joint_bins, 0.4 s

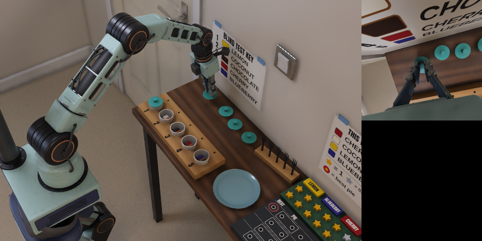R joints -9 49 4 78 -8 43 17, 666 117 890, 19 0 -98, -1 -100 0, 14. Torso joints 362. Base. Camera -136 -929 2164, 36 57 -74, 83 -56 -2

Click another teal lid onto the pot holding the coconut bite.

122 81 126 198 128 105 137 20 128 128 128 128
